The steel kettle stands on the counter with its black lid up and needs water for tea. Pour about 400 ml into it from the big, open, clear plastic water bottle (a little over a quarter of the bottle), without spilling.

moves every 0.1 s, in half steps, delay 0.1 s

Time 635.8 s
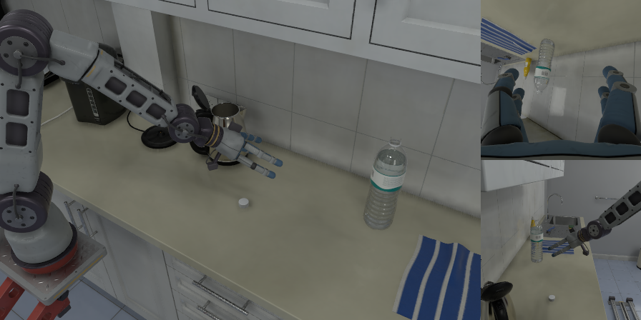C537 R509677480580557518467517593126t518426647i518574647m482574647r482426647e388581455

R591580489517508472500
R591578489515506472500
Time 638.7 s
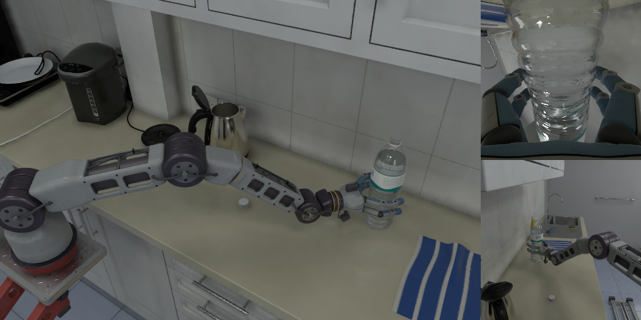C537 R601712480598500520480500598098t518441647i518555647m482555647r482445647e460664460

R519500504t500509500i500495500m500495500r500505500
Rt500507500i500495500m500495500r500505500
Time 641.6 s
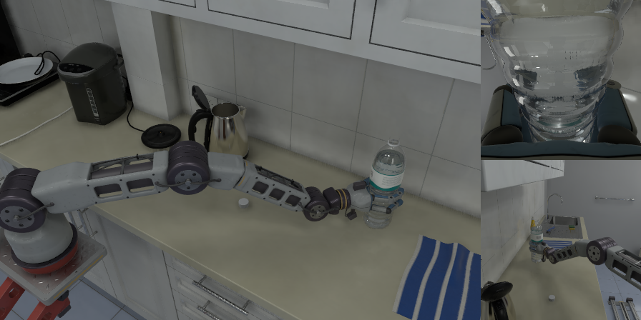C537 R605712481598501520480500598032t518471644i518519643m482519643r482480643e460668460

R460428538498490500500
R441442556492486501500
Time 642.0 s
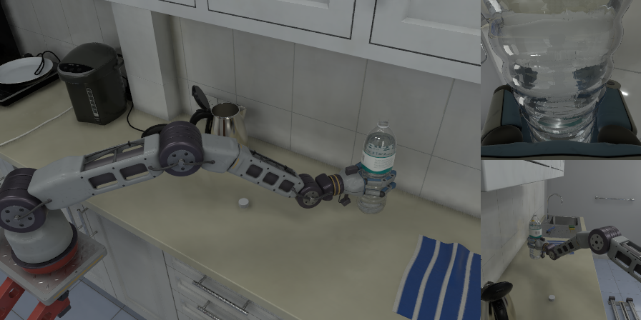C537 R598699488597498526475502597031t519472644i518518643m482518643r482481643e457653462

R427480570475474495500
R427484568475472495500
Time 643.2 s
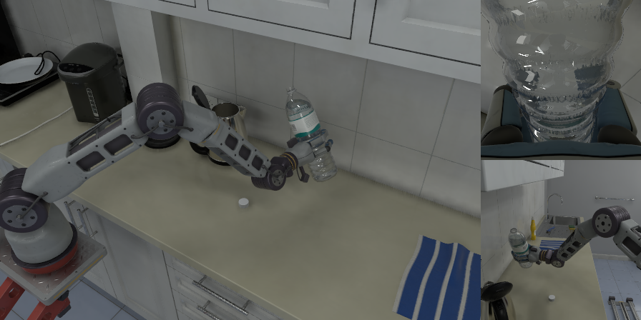C537 R554696529568498573438551559030t519472644i518519643m482519643r482481643e447631469

R432494565480478478500
R432496563479480476500
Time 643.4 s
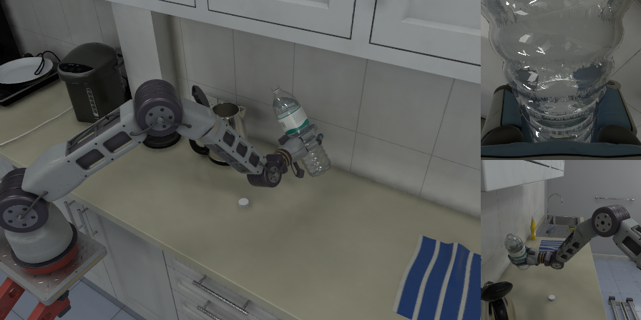C537 R547696536562498579438560550030t519472644i518519643m482519643r482482643e445630471

R434498565479482476500
R440496559480486478500
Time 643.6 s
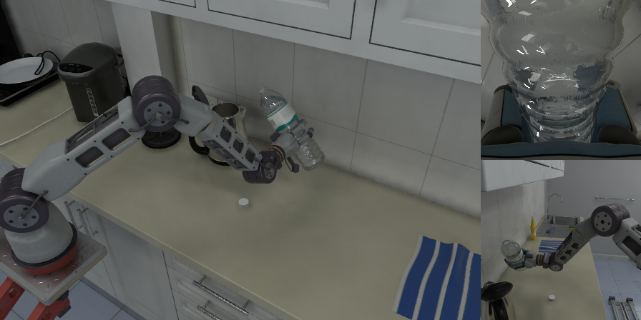C537 R540696542556498583441569542030t519472644i518519643m482519643r482482643e444629473

R445494552484490480500
R456494539486496483500
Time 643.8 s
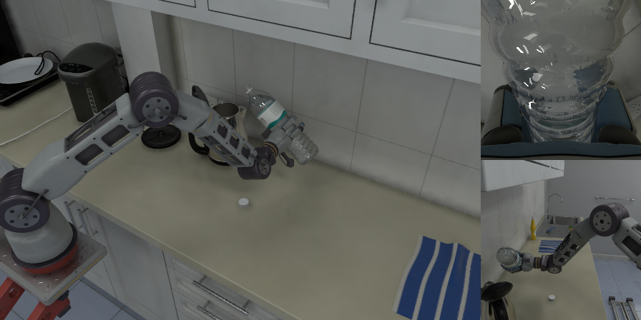C537 R535696547552498585444575536030t519472644i518519643m482519643r482482643e442628476

R465496532489498487500
R476496521491498491500
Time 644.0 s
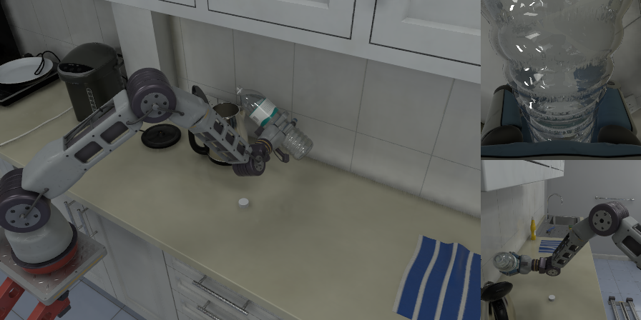C537 R529696553550498587450581530030t519472644i518519643m482519643r482482643e441626479

R483496512492498497500t500521494i500470488m500471488r500529488
R492494503
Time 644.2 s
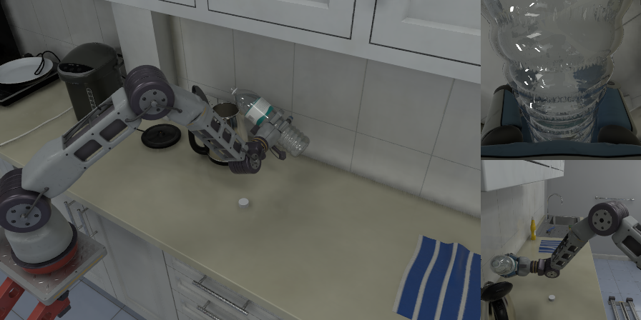C537 R527696556550498587454584528030t519472644i518519643m482519643r482482643e440626480

hold
Rt500521493i500469486m500469487r500528487
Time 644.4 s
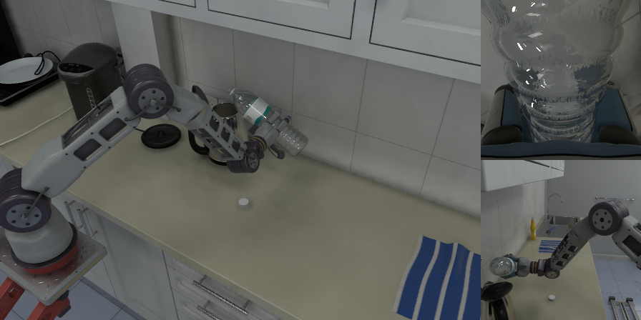C537 R526696556550499587455585527028t519474644i518518643m482519643r482483643e439625481

R500494500496500504500
hold
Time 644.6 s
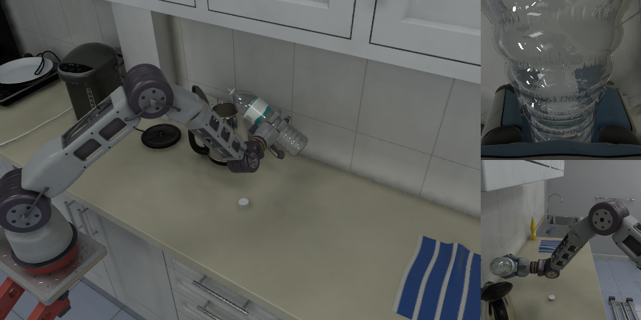C537 R526696556549499587455585527027t519475644i518518643m482519643r482484643e439625481

hold
R498496500496500502500
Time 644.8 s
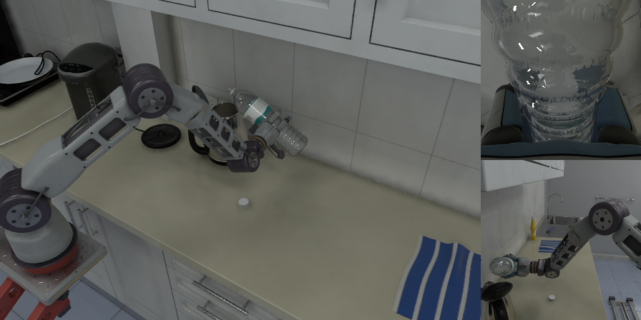C537 R526696556550500587454585526027t519475644i518518643m482518643r482484643e439625481

hold
hold
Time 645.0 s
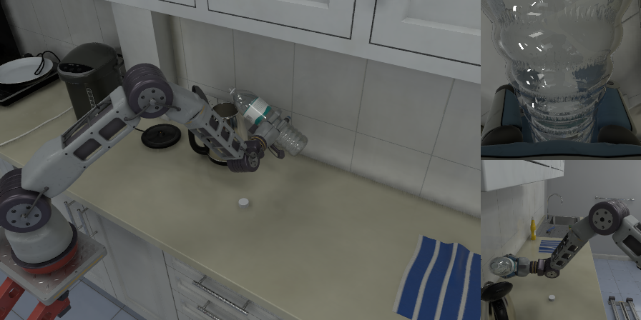C537 R526696556550500587454585526027t519475644i518518643m482518643r482484643e439625481

hold
hold
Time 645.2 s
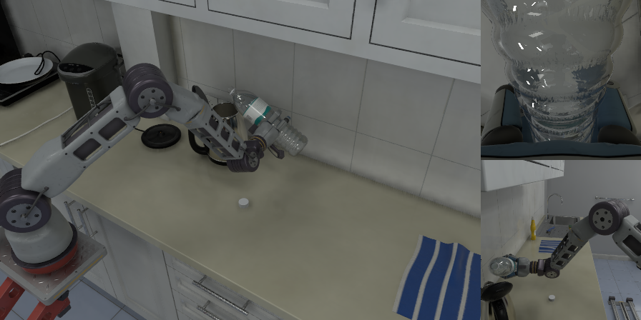C537 R526697556550500587454585526027t519475644i518518643m482518643r482484643e439625481

hold
hold
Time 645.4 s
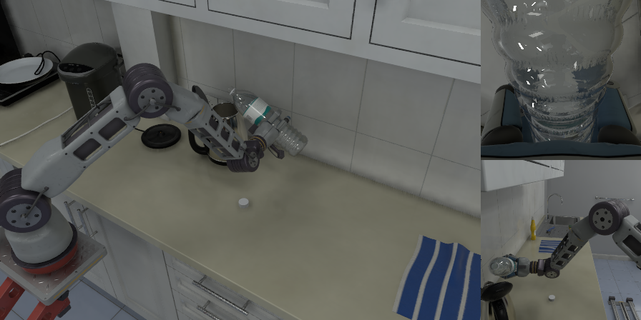C537 R526697556550500587454585526027t519475644i518518643m482518643r482484643e439625481

hold
hold
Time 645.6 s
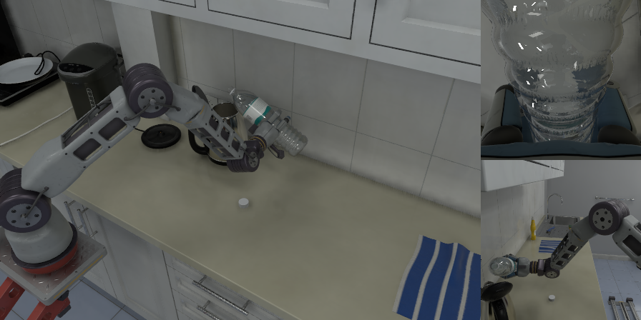C537 R526697556550500587454585526027t519475644i518518643m482518643r482484643e439625481

hold
hold
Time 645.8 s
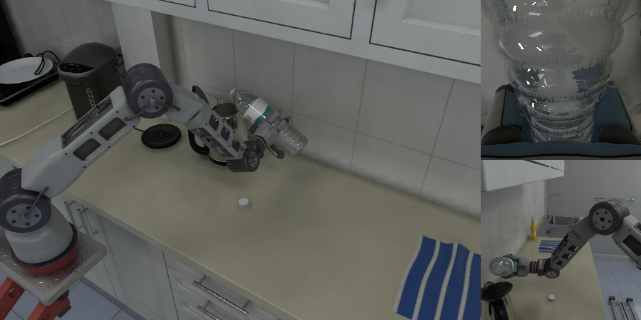C537 R526697556550500587454585526027t519475644i518518643m482518643r482484643e439625481

hold
R502492498496500500500
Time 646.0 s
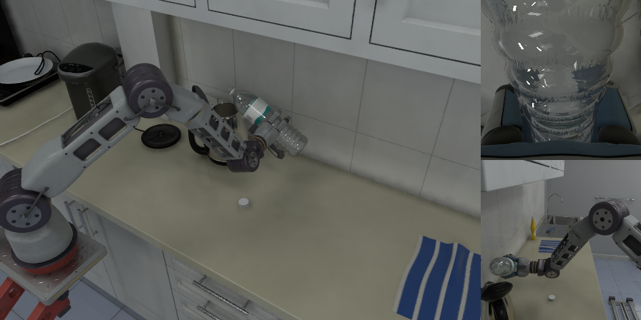C537 R526697556550500587454585526027t519475644i518518643m482518643r482484643e439625481

R504488498494500499500
R508484497493500495500
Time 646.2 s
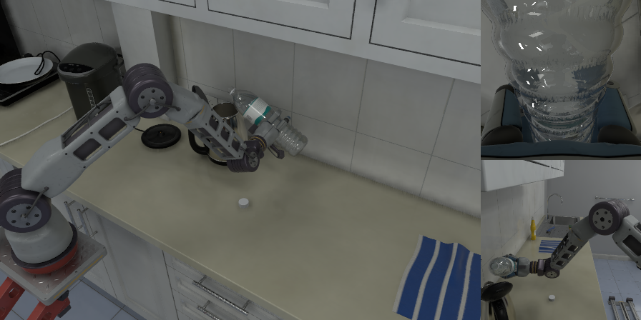C537 R526696556550500587455585526027t519475644i518518643m482518643r482484643e439625481

R510482497491500493500
R512482497489500491500
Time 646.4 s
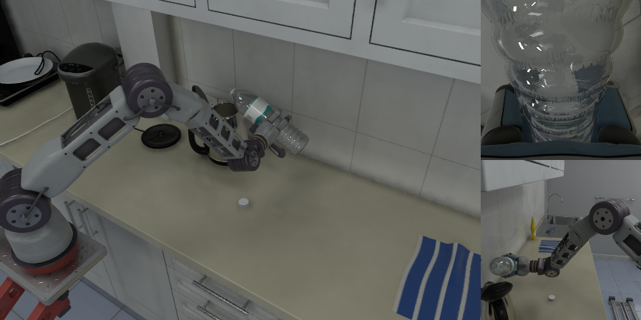C537 R526695556550500587457587525027t519475644i518518643m482518643r482484643e439624480

R514478495489500489500
R512478495489500487500
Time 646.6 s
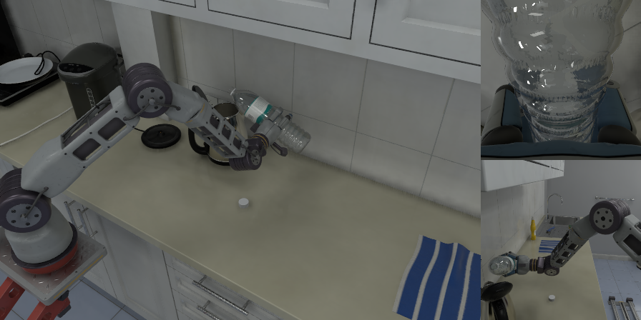C537 R528694556550500587460589522027t519475644i518518643m482518643r482485643e439624480

R510476495488500485500
R508476497489498487500
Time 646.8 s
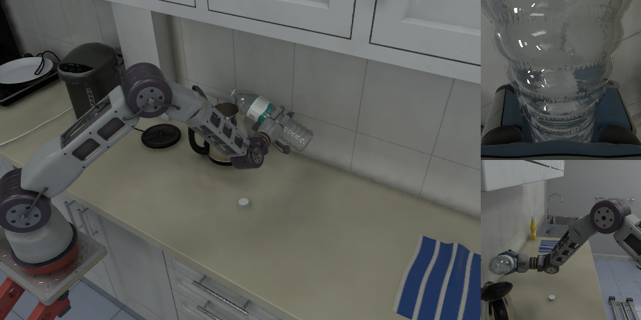C537 R529693555550500587465592520027t519475644i518518643m482518643r482485643e439623479

R506478497489500487500
R506480497489500489500
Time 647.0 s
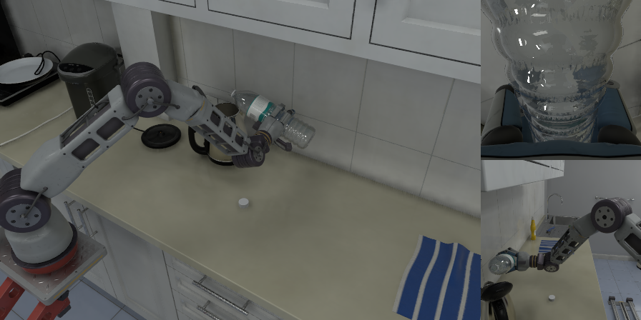C537 R530691555549500587471594517027t519475644i518518643m482518643r482485643e438623479

R502480498489500489500
R504480498491500489500
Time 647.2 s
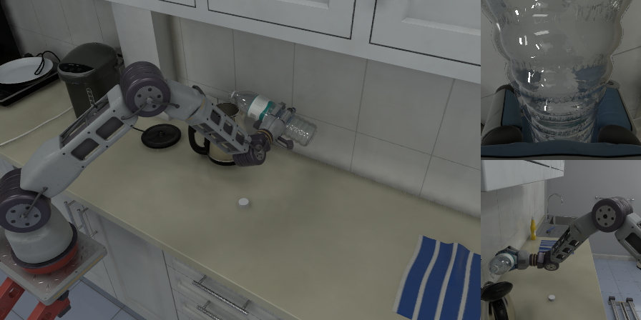C537 R530689555550500587475596514026t519476644i518518643m482518643r482485643e438622478

R502480498491500491500
R502480498491500491500
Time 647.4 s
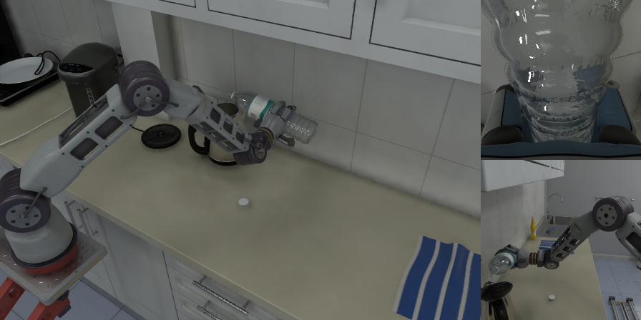C537 R531688554550500587479597512026t519476644i518518643m482518643r482485643e438621478

R500480498491500491500
R500482500491500493500
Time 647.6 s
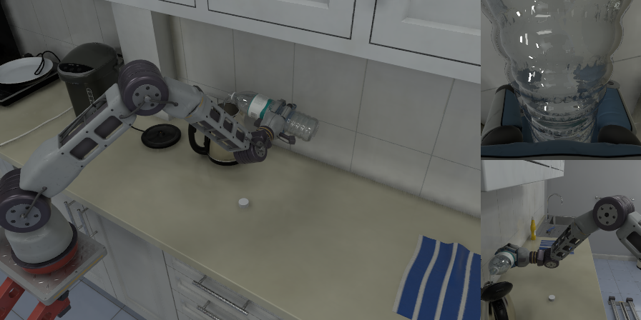C537 R531686554550500587484598509026t519476644i518518643m482518643r482485643e437621478

R500484500491500495500
R500484500491498495500
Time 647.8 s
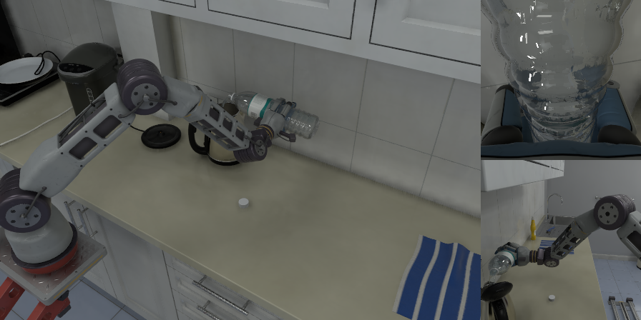C537 R531685554550500587487599507026t519476644i518518643m482518643r482485643e437620477

R498486500493498495500
R500486498494500497500
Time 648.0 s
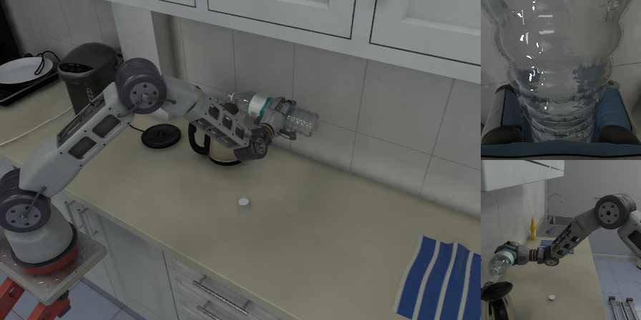C537 R531684554550500587490599505026t519476644i518518643m482518643r482485643e436619477

R498488500494500497500
R500490500
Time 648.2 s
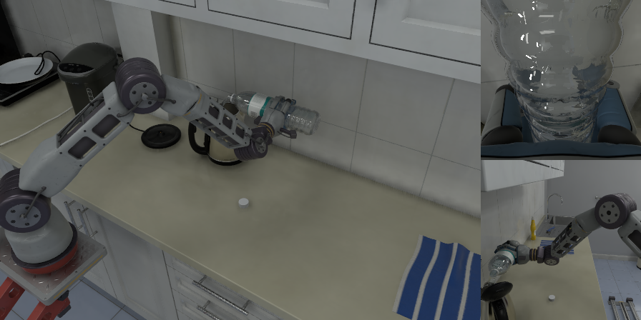C537 R531683554549500587493600504026t519476644i518518643m482518643r482485643e436619477

hold
R500494498
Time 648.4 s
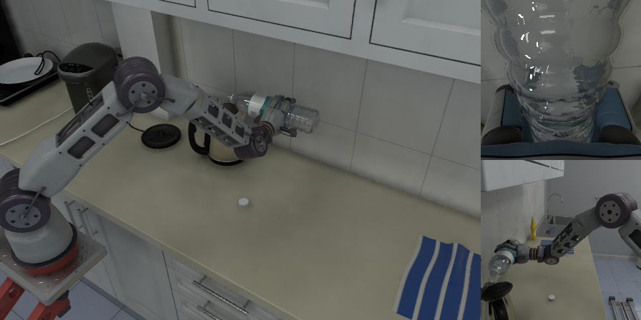C537 R531682554549500587495600502026t519476644i518518643m482518643r482485643e436619477

hold
hold
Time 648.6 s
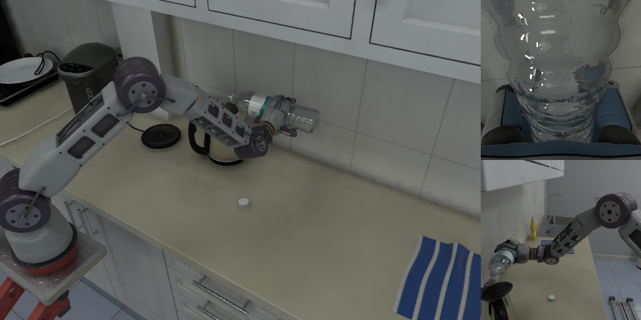C537 R531682554549500587495600502026t519476644i518518643m482518643r482485643e436619477

R498496500498500502500
hold
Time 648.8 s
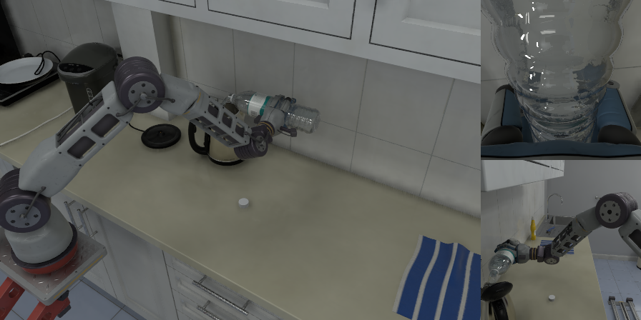C537 R531682554549500587495600502026t519476644i518518643m482518643r482485643e436618477

hold
hold
